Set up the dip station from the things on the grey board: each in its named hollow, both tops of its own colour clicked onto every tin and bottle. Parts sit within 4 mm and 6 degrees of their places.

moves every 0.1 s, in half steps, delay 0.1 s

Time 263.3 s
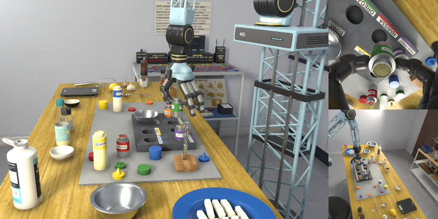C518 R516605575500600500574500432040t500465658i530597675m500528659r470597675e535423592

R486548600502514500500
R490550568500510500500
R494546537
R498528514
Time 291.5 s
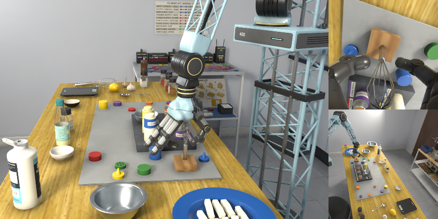C518 R520621509500600500407500464043t500465658i530621660m500531660r470622659e564449537

Rt500502500m500495500
Rt500503500m500495500
Rt500506500m500495500
Rm500495500
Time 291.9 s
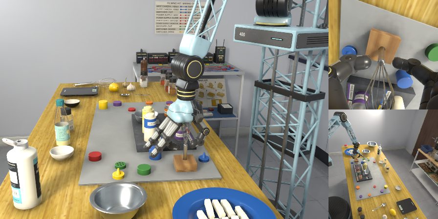C518 R520622509499600500407500464036t500467658i530621660m500526660r470622659e563450537

Rt500505500m500495500
Rt500504500m500495500
Rt500504500m500495500
Rt500504500m500495500
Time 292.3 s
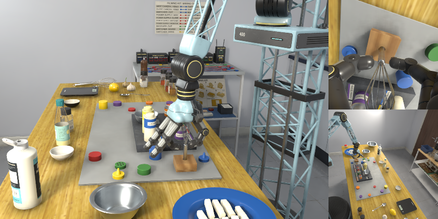C518 R520622509499600500407500464026t500472658i530621660m500521660r470622659e563450537

Rt500504500m500495500
Rt500505500m500495500
Rt500505500m500495500
Rt500505500m500495500
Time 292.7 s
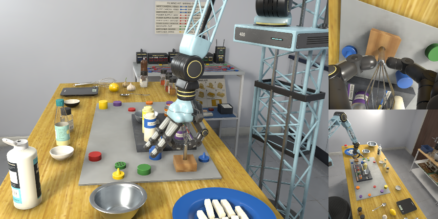C518 R520622509499600500407500464015t500476658i530621660m500514660r470622659e563450537

Rt500505500m500495500
Rt500501499i500503497m500498499
Rt500502498i500501499m500495497r500500499
R500498500t500503497i500497503m500493495r500496504
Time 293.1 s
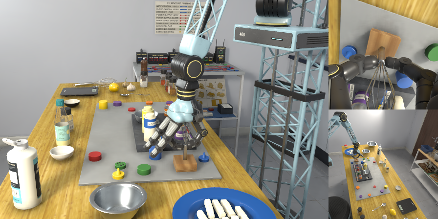C518 R520622509499600500407499464009t500480659i530621660m500512661r470622659e563450537

R500476500t500504497i500494505r500492506
R498450504t500506498i500492506m500491496r500492506
R492432519t500505498i500492506m500492496r500492506
R485428542500502498500i500494504r500492505
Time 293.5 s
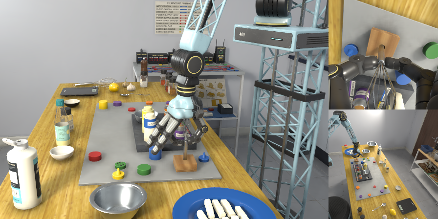C518 R520617509499600500407499464008t500480658i530615665m500511660r470614666e565445538

R471434572500506498500i500495503r500493505
R461444597500508498500
R457456610502508500500i500495503r500496502
R455464614502508500500i500494503r500501499e469460562
